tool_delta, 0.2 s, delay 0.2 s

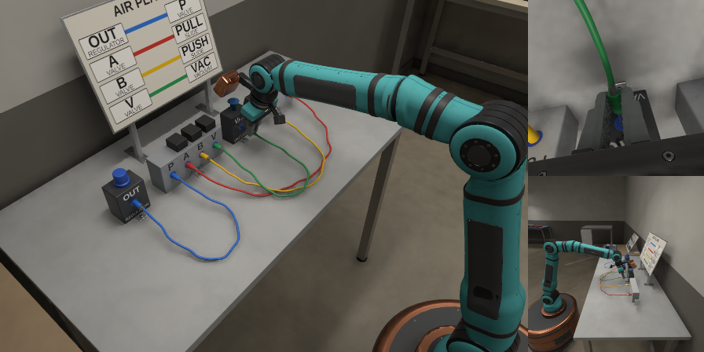R -41 778 1017, -23 95 19, -63 1 -78, 13. Camera 1697, 0 69 72, 100 1 0

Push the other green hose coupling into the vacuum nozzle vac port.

R479500507500500500488
